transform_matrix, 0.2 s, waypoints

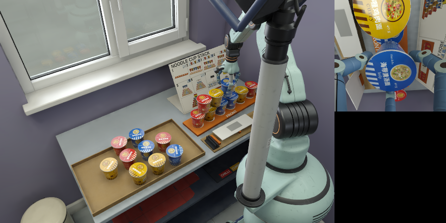R 502 -237 188, 1 -1 -100, 82 -57 1, 68, tips 0 -41 146, 38 22 146, -36 21 146. Base. Camera -333 659 1014, 65 -39 -65, -55 -84 -4
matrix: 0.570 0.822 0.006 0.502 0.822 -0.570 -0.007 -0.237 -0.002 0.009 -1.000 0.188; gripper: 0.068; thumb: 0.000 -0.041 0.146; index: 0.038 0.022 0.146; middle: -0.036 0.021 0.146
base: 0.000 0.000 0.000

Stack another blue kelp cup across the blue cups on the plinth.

matrix: 0.570 0.822 0.005 0.502 0.822 -0.570 -0.006 -0.236 -0.002 0.008 -1.000 0.168; gripper: 0.054; thumb: 0.000 -0.030 0.144; index: 0.024 0.014 0.144; middle: -0.024 0.014 0.144
